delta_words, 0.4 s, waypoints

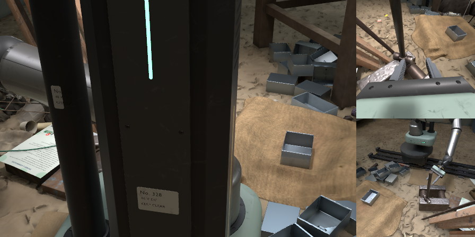R -135 690 1168, 58 53 61, 78 -16 -60, 49. Base. Camera 951, -1 51 86, 100 2 0

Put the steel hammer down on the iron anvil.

R left 23 down 25 away 47 tipaway 9 cw 13 tipleft 1 B500500500
